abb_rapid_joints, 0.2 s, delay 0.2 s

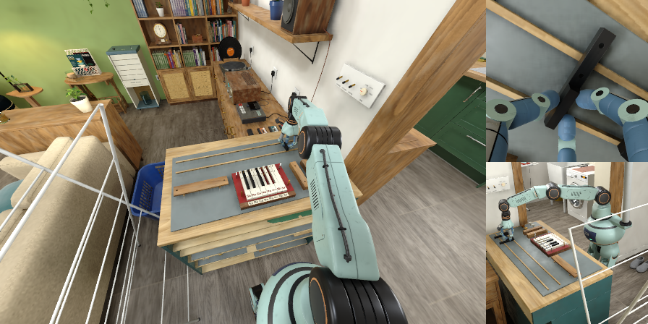R joints 19 69 33 1 73 70, 665 -230 44, 0 0 -100, 1 -100 0, 20, tips 0 -17 147, 16 10 147, -16 9 147. Torso joints 317. Base. Head -14 49. Camera 44 191 687, 64 -16 -75, -25 -97 0
MoveAbsJ [18.9,69.0,33.5,1.5,73.3,70.0], vmax, fine, tool0;
g_MoveTo 20.0;
Set_thumb [0.0,-17.2,147.1];
Set_index [15.9,9.5,146.5];
Set_middle [-15.9,9.2,146.7];
Set_torso [317.4];
Set_base [0.0,0.0,0.0];
Set_head [-14.3,48.8];

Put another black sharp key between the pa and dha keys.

MoveAbsJ [18.9,69.1,33.4,1.5,73.3,70.0], vmax, fine, tool0;
g_MoveTo 13.4;
Set_thumb [0.0,-15.4,146.3];
Set_index [9.6,5.9,146.9];
Set_middle [-15.1,8.0,146.8];
Set_base [0.1,0.0,0.0];
